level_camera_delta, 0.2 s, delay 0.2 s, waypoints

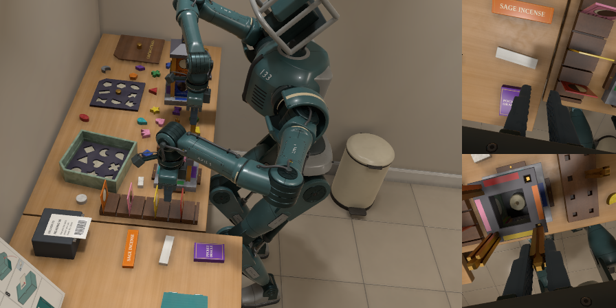R -2 1001 1252, 0 100 0, 3 0 100, 15. L -53 1026 945, 0 100 1, 3 -1 100, 21. Base. Camera 1223, 8 67 74, 99 -12 0

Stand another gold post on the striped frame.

R499511501499500500485 L500500501498500500500 B501501500
